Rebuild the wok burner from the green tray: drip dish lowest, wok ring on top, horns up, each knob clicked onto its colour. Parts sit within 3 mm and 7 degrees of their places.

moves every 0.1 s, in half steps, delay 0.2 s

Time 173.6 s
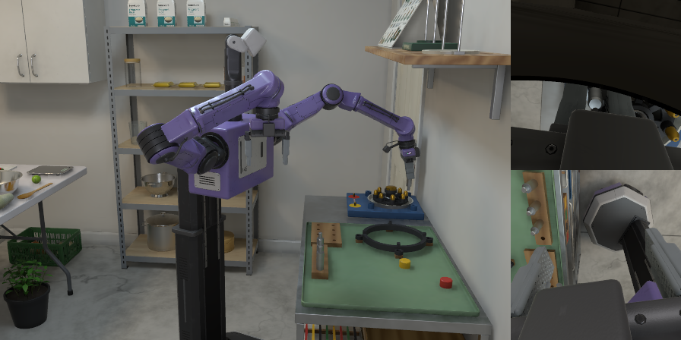C514 R513589608500600500401500489094e440569586 L670646777517598498488500401021e582561782

L498526501
L500524500
L500522500
L500518500
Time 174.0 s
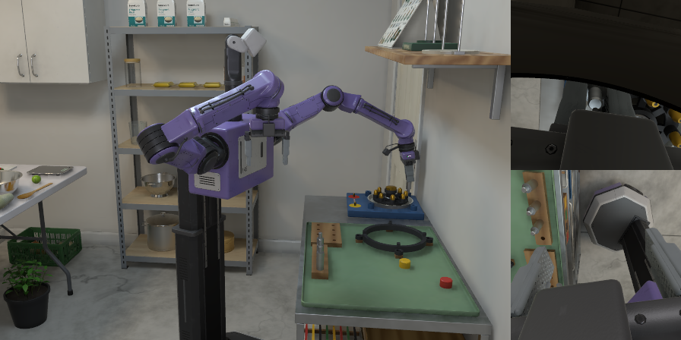C514 R513589608500600500401500489094e440569586 L670650777517598498488500401021e583563782

L498514501
L500508500
hold
hold
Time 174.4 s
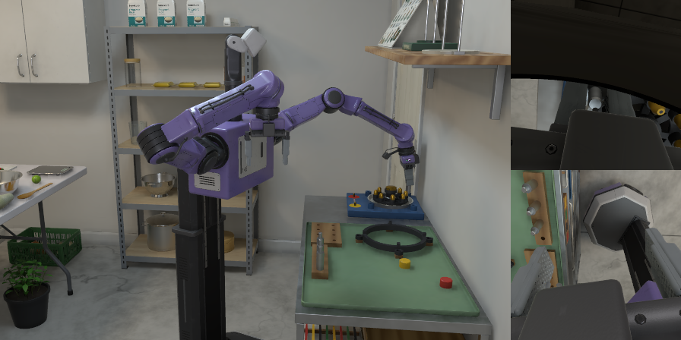C514 R513589608500600500401500489094e440569586 L670654777517598498488500401021e584565782

hold
L500502500500500500513
hold
hold
